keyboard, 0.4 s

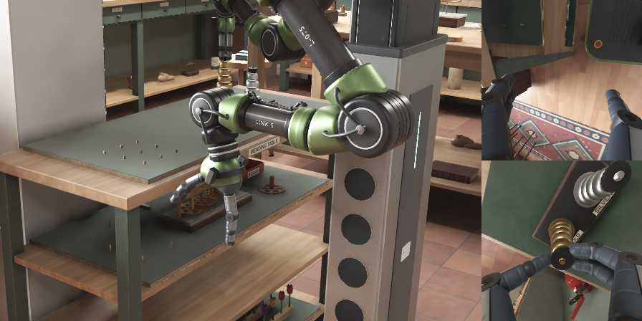R -39 415 2283, 0 100 -1, 3 -1 -100, 23, tips 0 -21 128, 12 18 130, -12 19 130. L -60 573 1374, -31 92 23, 74 39 -55, 126, tips 0 75 145, 12 -74 147, -12 -74 147. Base. Camera 565, 1 31 95, 100 -3 0

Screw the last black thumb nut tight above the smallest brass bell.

R> d1 e43 x19 thumb 0 7 -3 index 0 -5 -1 middle 0 -5 -2
